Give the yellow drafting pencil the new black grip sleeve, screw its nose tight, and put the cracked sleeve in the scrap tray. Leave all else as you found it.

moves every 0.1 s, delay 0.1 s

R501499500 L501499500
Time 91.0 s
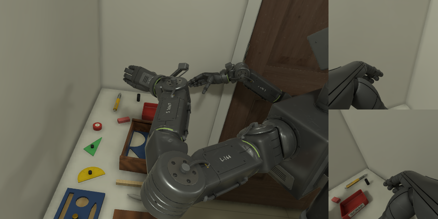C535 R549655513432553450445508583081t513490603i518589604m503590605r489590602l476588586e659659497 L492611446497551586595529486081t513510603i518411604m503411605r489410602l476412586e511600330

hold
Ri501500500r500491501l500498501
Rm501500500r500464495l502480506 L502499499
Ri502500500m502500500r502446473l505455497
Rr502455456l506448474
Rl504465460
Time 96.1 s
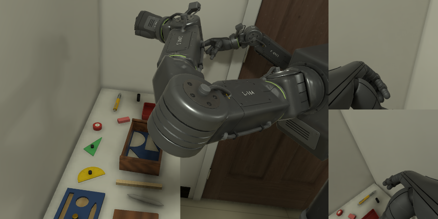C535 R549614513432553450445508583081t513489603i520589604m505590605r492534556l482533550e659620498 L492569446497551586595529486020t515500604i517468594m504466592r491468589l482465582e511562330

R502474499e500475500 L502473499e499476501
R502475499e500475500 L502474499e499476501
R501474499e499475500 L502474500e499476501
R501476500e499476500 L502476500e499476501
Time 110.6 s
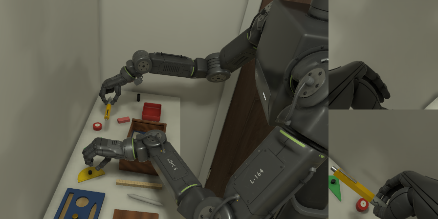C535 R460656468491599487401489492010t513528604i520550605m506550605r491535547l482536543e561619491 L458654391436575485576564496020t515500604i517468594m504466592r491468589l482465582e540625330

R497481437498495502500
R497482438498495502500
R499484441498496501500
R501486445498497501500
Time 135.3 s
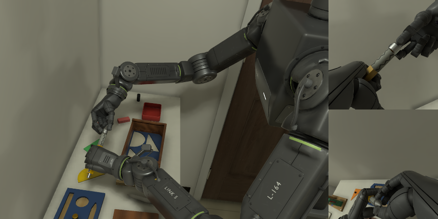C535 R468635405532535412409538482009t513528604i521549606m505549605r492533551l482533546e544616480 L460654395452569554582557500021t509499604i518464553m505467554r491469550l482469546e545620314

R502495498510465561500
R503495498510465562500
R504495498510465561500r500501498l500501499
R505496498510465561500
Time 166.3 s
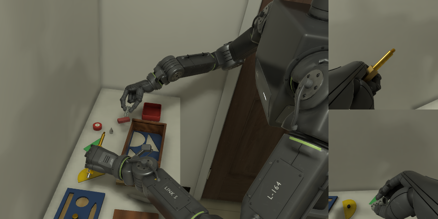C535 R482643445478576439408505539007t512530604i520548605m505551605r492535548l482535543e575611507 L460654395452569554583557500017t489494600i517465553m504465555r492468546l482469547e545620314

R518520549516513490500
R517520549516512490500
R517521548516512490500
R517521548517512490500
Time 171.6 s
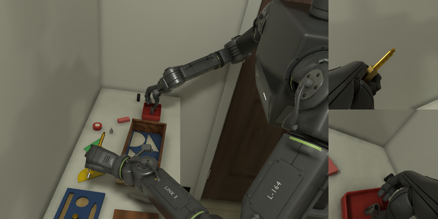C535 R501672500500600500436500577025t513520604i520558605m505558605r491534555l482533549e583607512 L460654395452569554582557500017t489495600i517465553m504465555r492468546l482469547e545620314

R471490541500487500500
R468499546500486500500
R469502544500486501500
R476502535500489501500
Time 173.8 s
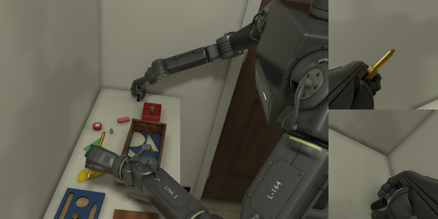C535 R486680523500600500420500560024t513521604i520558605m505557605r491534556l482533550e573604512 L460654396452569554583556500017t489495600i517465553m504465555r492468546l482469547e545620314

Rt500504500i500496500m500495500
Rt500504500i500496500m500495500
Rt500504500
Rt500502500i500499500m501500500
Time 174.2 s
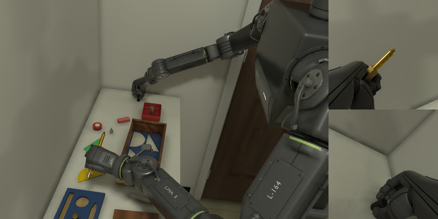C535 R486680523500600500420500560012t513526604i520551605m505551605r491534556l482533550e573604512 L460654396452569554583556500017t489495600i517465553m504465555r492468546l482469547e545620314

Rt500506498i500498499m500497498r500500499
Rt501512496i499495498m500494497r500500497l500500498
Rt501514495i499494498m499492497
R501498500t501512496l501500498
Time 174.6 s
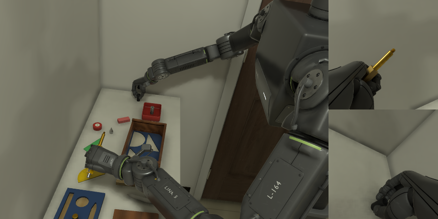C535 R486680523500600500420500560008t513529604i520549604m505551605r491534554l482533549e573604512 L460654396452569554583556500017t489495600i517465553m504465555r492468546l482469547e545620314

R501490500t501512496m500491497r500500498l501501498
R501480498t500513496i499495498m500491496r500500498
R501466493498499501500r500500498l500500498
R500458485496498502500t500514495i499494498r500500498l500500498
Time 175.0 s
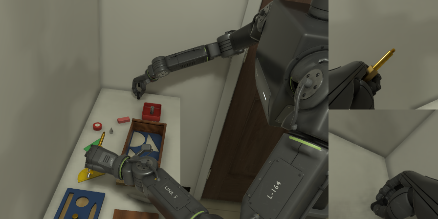C535 R486676523500600500420500560007t514529604i520548604m505550605r492534552l483534546e574603514 L460654396452569554583557500017t489495600i517465553m504465555r492468546l482469547e545620314

R498460470492496504500t500515494m500491495r500500498e506482513
R497468454488494505500r500500498l500500498e504488508
R496474445485492506500m500491496r500501498l500501498e502494504
R495477441484492507500e501499501
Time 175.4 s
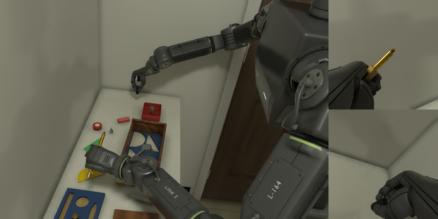C535 R484663511495599490417501555006t514530604i520548604m505550605r492534549l482533544e577597518 L460654396452569554582557500017t489494600i517465553m504465555r492468546l482469547e545620314

R495478441483492507500
R495479440483492507500
R495479440483492507500t499513495m499490495r500501499l500501499
R495479440483492508500
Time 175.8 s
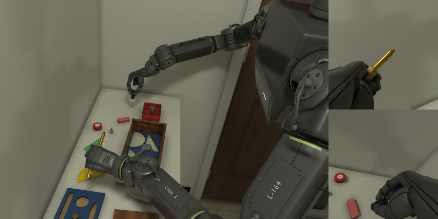C535 R481656490488595470411504546006t514530604i520548604m505550605r492535548l482534543e577597518 L460654396452569554583556500018t489495600i517465553m504465555r492468546l482469547e545620314

R495479440483492508500
R495479441483492507500
R495479441484492507500
R495479441484492507500
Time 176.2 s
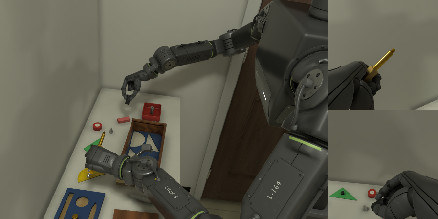C535 R478648468483585451407503537006t513530604i520547604m504550605r492535547l482535542e576602515 L460654396452569554583556500017t489495600i517465553m504465555r492468546l482469547e545620314

R495479441483492508500
R495479440483492508500
R495479441484492507500e485517479
R494479441484492507500e483517477
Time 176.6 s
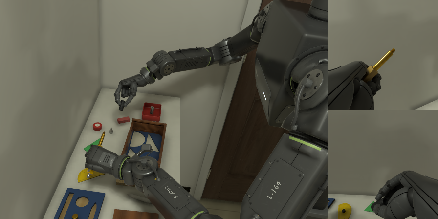C535 R475640446481572433404500527006t513530604i520547604m504550605r492535547l482535542e572609508 L460654396452569554583556500017t489495600i517465553m504465555r492468546l482469547e545620314

R494480441484492507500e482517475
R494481441484493507500e483517472
R495483444485493507500e483516471
R496487449487494506500
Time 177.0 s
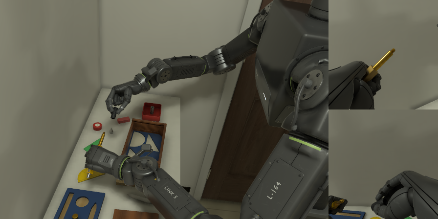C535 R472633425483556419402496518006t513530604i520547604m504550605r492535547l482535542e565615500 L460654395452569554583556500017t489495600i517465553m504465555r492468546l482469547e545620314

R497496461492496504500t498513495r500501499
R498502472
R499504485
hold
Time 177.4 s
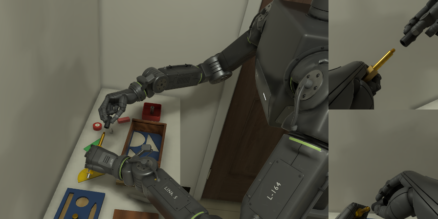C535 R470631411484548414401492514006t512530604i520547604m504550605r492536547l482535542e561620490 L460654395452569554583556500017t489495600i517465553m504465555r492468546l482469547e545620314

R501501499
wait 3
R501499500
hold
R501499501
hold
hold
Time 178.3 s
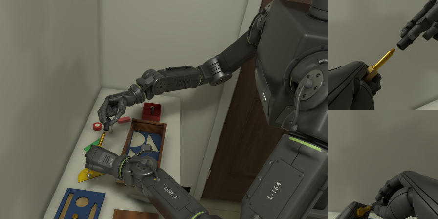C535 R470632410484548414401492514006t512530604i520547604m504550605r492536547l482535542e560621489 L460654395452569554583556500017t489495600i517465553m504465555r492468546l482469547e545620314

hold
R501499496
R500499492
R500501490
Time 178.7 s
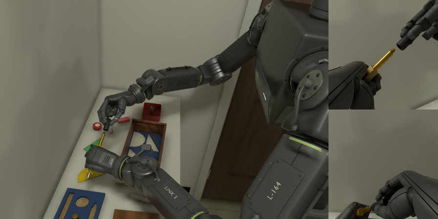C535 R469632410484548414401492514006t512530604i520547604m504550605r492536547l482535542e560621489 L460654395452569554583556500017t489495600i517465553m504465555r492468546l482469547e545620314

R500503489
R500506487
R499508485
R498509483
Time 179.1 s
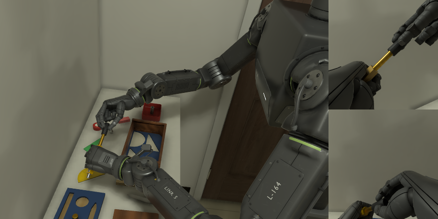C535 R469634405484548414401492514006t512530604i520547604m504550605r492536547l482535542e560622485 L460654395452569554583556500017t489495600i517465553m504465555r492468546l482469547e545620314

R498509482
R499508484
R500506488
R501503493
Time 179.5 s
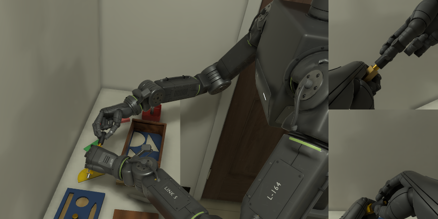C535 R468637399484548414401492514006t512530604i520547604m504550605r492536547l482535542e558625479 L460654395452569554583556500017t489495600i517465553m504465555r492468546l482469547e545620314

R501501497
hold
hold
Rt500507498i500498499m500495498
Rt500501500i500500501m500499500
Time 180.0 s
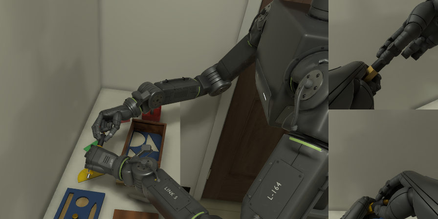C535 R468637398484548414401492514006t512530604i519547604m504550605r492536547l482535542e558625477 L460654395452569555582557500017t489494600i517465553m504465555r492468546l482469547e545620314

Rt500499500i500501500m500501500
Rt500499500i500502500m500502500
Rt500498500i500502500m500502500
Rt500498500i500503500m500503500
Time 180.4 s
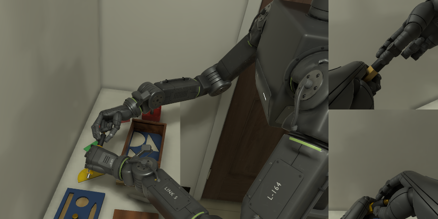C535 R468637398484548414401492514010t512527604i520548604m504552605r492536547l482535542e558625477 L460654395452569555582557500017t489495600i517465553m504465555r492468546l482469547e545620314

Rt500493500i500508500m500506500r500499503l500499503
Rt500494500i500508500m501505500
Ri500507501m501504500r500498506l501498505
Rr500499504l500499502
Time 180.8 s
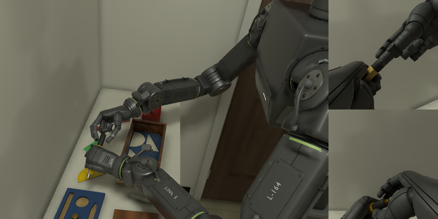C535 R468638398484548414401492514022t512522604i520556604m504557605r492535549l482534545e558625477 L460654395453569554583556500017t489495600i517465553m504465555r492468546l482469547e545620314

R501499501l501498503
Rr500500502l500499502
R502496506
R503492514r500500502l500500501
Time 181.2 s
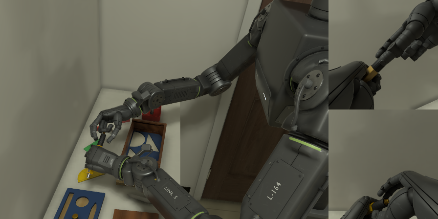C535 R468637398484548414401492514025t512521604i520558605m505558605r492534553l482532548e558625477 L460654395452569554583556500017t489495600i517465553m504465555r492468546l482469547e545620314

R504489526502500500500l500500501
R504487539505500500500
R503495546509498500500l500500501
R500508544515497500500
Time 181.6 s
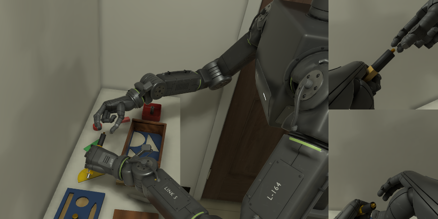C535 R469634408484551416401492514025t512521604i520558605m505559605r492534555l482532549e560623484 L460654395452569554583557500017t489495600i517465553m504465555r492468546l482469547e545620314

R497521540520496499500r500499501e490474532
R496526537522495499500e488476525
R495529536523495499500
R496528536523495499500
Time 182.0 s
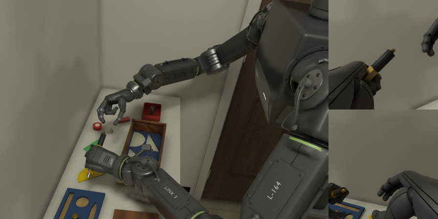C535 R468642423489570429401491507025t512520604i520558605m505559605r492534556l482532550e558614496 L460654395452569554583556500017t489495600i517465553m504465555r492468546l482469547e545620314

R496528536523495499500
R496529535523495499500
R496529535523495500500
R496529535523495500500
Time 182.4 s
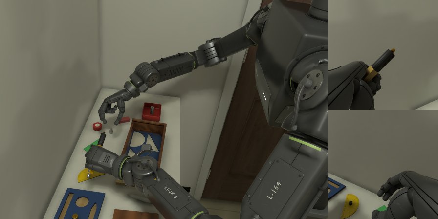C535 R467653437494587451400492498025t512520604i520558605m505559605r492533556l482532550e555609501 L460654395452569554583557500017t489495600i517465553m504465555r492468546l482469547e545620314

R496529535523495499500
R496529534523495499500
R496529533522496499500
R496527532521496500500
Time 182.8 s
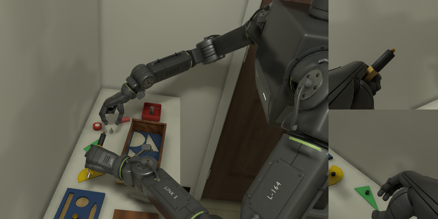C535 R466664450498597477401496490025t512520604i520558605m505559605r492533556l482532550e553606502 L460654395452569554583556500017t489495600i517465553m504465555r492468546l482469547e545620314

R497523528519496500500
R498517521515497500500
R499511513509498500500
R500505506
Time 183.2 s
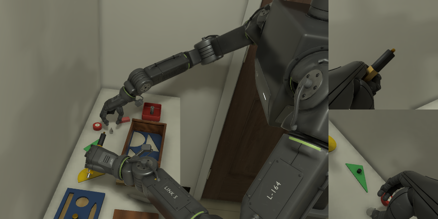C535 R465672460500600498401499485025t512520604i520558605m505559605r492533556l482532550e551606501 L460654395452569554583556500017t489495600i517465553m504465555r492468546l482469547e545620314

R501501502502500500500
hold
R501499499
hold
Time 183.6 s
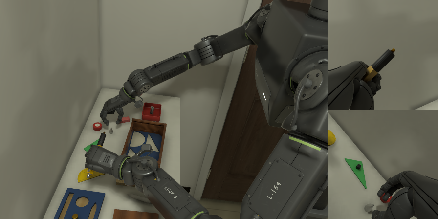C535 R465673462500600500401500485025t512520604i520558605m505559605r492533556l482532550e551606500 L460654395452569554583556500017t489494600i517465553m504465555r492468546l482469547e545620314

R501503499
R500509499
R500516499
R500521500
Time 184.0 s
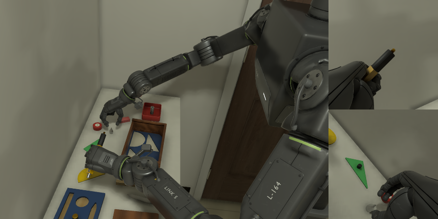C535 R465675461500600500401500485025t512520604i520558605m505559605r492533556l482532550e550607500 L460654395452569554583556500017t489495600i517465553m504465555r492468546l482469547e545620314

R500522499
R500520499
R500514499
R501507500
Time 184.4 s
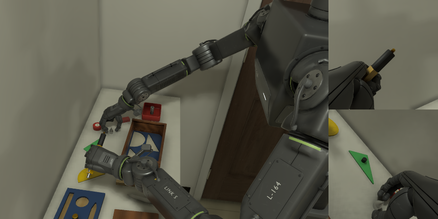C535 R464683461500600500401500485025t512520604i520558605m505559605r492533556l482532550e550610496 L460654395452569554583556500017t489495600i517465553m504465555r492468546l482469547e545620314

hold
hold
hold
Rt500504500i500495500m500496500
Rt500509500
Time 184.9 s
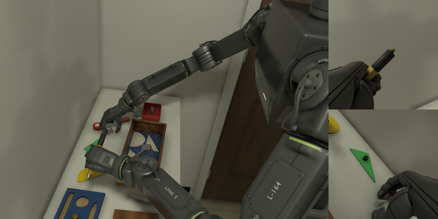C535 R464684461500600500401500485025t512521604i520558605m505558605r492533556l482532550e550610495 L460654395452569554583556500017t489495600i517465553m504465555r492468546l482469547e545620314

Rt500503500i500495500m500496500
Rt500503500i500494500m500495500
Rt500503500
Rt500503500m500496500
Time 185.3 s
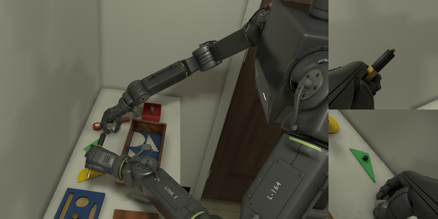C535 R464684461500600500401500485014t512526604i520552606m505553605r492533556l482532550e550610495 L460654395452569554583556500017t489495600i517465553m504465555r492468546l482469547e545620314

Rt500501500m500499500
Rt501505499i499496499m500497499r500500499
Rt502512496i499493497m500494497r500500497l501501498
Rt502516494i498491497m500492497
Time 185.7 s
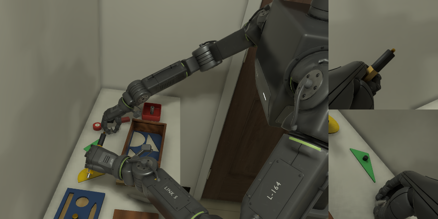C535 R464684461500600500401500485009t512528604i520549605m505551605r492533555l482532550e550610495 L460654395452569554583556500017t489495600i517465553m504465555r492468546l482469547e545620314

R501494499i499492497m500493497e497495503
R501484499t500510497i499495499m500494498r500500498l500500498
R501471496497500500500t500509497r500500498
R503460490493500501500r500500498l500500498
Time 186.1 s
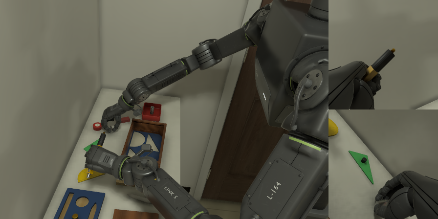C535 R464681461500600500401500485006t513530604i520547605m505551605r492533552l482533547e549609496 L460654395452569554583556500017t489495600i517465553m504465555r492468546l482469547e545620314

R504456482488500502500t500509497r500500498l500500498
R505459474482500502500
R506464469479500502500t500510497i499495498m499493497r500500498l500501498
R507467466477501503500r500501498
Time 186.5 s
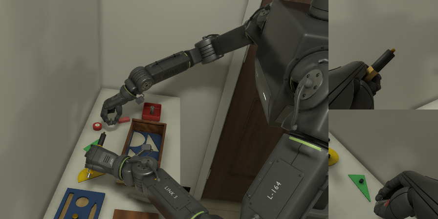C535 R465667454497599484401495486007t513530604i520547605m505551605r492533550l482533545e551606502 L460654395452569554582557500017t489495600i517465553m504465555r492468546l482469547e545620314

R507468465476501503500
R507469465476501503500l500501499
R507468465476500503500t500510497i500497499r499501499
R508469465476500503500t500509497l500501499
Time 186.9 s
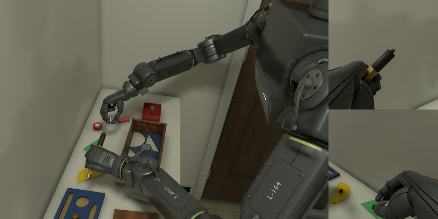C535 R466655440493590457401487490006t512529604i520546605m504550605r492534548l482535544e554606503 L460654395452569554583556500017t489495600i517465553m504465555r492468546l482469547e545620314

R507469465477500503500
R507470465477500503500t500508497m500494497r500501499
R507469464476501503500t500506498i499499499m500495498
R507470464476501503500t500507498r500501499
